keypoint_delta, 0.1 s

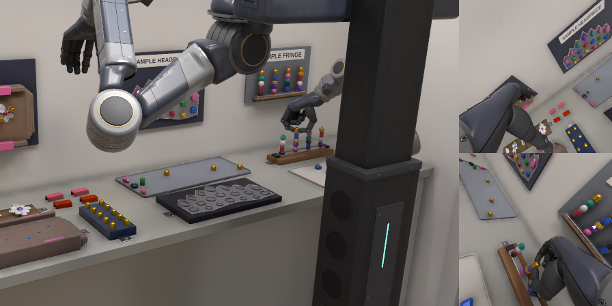R 233 534 1854, -5 100 1, -94 -5 34, 4, tips 17 33 106, 18 59 107, 7 44 70, -10 40 62, -21 39 55. L -284 284 1377, 0 100 0, 57 0 -82, 96, tips 15 12 123, 21 -106 124, 4 -106 125, -13 -107 122, -28 -104 102. Base. Camera 1434, 2 31 95, 100 -6 0

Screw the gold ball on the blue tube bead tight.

R499499497496500500514501512t501505498i501494497m500500497r500500497l501501499 L499500500 B500500500
